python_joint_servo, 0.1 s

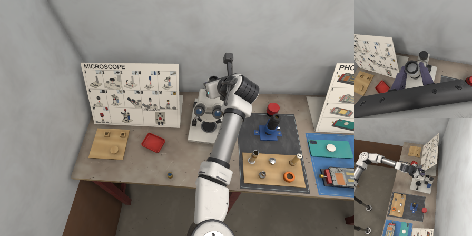R joints -67 100 80 97 113 63 -48, 895 178 299, 73 13 -67, 17 -99 0, 33. Torso joints 603. Base. Camera 391 339 924, 53 -1 -85, -16 -98 -8
arm.servo_j([-1.163, 1.740, 1.400, 1.699, 1.971, 1.104, -0.833])
arm.gripper.move(0.033)
torso.move(0.603)
base.move(0.000, 0.000, 0.000)

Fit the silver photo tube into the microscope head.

arm.servo_j([-1.165, 1.731, 1.410, 1.700, 1.987, 1.093, -0.836])
arm.gripper.move(0.000)
